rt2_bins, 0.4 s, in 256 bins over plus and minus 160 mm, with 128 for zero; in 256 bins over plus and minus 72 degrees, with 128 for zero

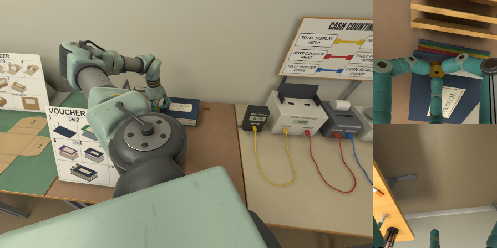R 244 -708 199, 0 0 -100, 90 44 0, 142, tips 0 -101 134, 88 51 134, -88 50 134. L 110 721 68, 0 1 -100, -27 96 0, 19, tips 0 19 131, 13 -8 130, -17 -7 132. Base. Head 72 47. Camera 46 74 642, 21 64 -73, 95 -32 0

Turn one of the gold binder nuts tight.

0 128 128 128 128 128 128 0 128 128 128 128 128 128 128 128 128 128 128 128 128 128 127 248 128 128 128 128 128 128 128 128 128 128 128 128 128 128
